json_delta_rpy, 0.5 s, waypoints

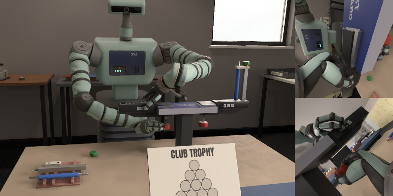R 494 105 135, 67 73 15, 72 -68 14, 33, tips 13 17 104, 18 63 105, 3 61 105. L 494 19 221, 0 -67 -75, 100 -1 0, 34, tips 12 -13 105, 17 -59 105, 2 -59 105. Base. Camera 1562 -181 498, -96 19 -22, 19 98 2

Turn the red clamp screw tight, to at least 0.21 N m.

{"right": {"position": {"x": 3.2, "y": -1.4, "z": -1.0}, "rotation": {"roll": 0.2, "pitch": 0.1, "yaw": 55.5}, "grip": 0.23, "thumb": {"thumb_x": 0.9, "thumb_y": 12.7, "thumb_z": -2.7}, "index": {"index_x": 0.0, "index_y": -9.0, "index_z": -1.0}, "middle": {"middle_x": 0.1, "middle_y": -4.2, "middle_z": -1.5}}, "left": {"position": {"x": -0.1, "y": 2.1, "z": 1.0}, "rotation": {"roll": 0.5, "pitch": -0.1, "yaw": 0.4}, "grip": 0.25, "thumb": {"thumb_x": 2.6, "thumb_y": -35.0, "thumb_z": -11.0}, "index": {"index_x": 0.0, "index_y": 22.0, "index_z": -8.0}, "middle": {"middle_x": 0.4, "middle_y": 12.9, "middle_z": -4.7}}, "base": {"forward": 0.1, "left": -0.1, "turn_left": 0.0}}
